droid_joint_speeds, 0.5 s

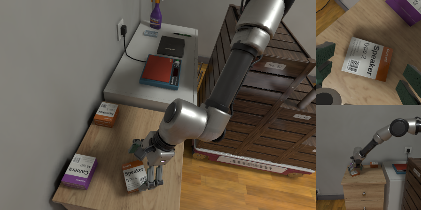R joints -69 84 51 -33 29 67, 668 648 612, 36 20 -91, 49 -87 0, 112. Camera 632 885 1174, 3 -68 -73, -98 -16 10

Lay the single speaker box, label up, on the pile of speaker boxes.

[0.01, 0.25, -0.44, 0.16, 0.16, -0.20, 0.00]
